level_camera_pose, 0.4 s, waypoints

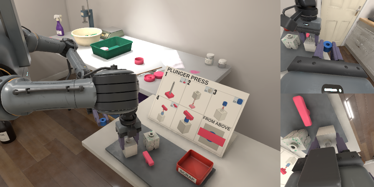R -47 675 657, 0 100 0, -90 0 -43, 53. L -158 591 705, 40 26 -88, -91 0 -42, 26. Base. Camera 741, 0 54 84, 100 0 0
R488669414500600500410500457053 L460648426540526412409500458026 B500500500

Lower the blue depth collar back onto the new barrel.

R488670414500600500410500457070 L461648426540526412409500458000
